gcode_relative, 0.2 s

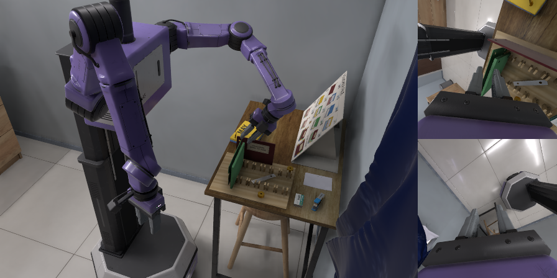R 298 -380 201, 0 0 -100, -94 35 0, 40. L 441 152 164, -55 -12 -83, 82 10 -56, 24. Base. Camera 659 -935 992, -26 75 -61, 94 33 1

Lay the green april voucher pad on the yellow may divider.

T2 G91 G1 X0.1 Y-4.6 Z-9.6 A1.7 B-2.0 C-3.9 S23.5
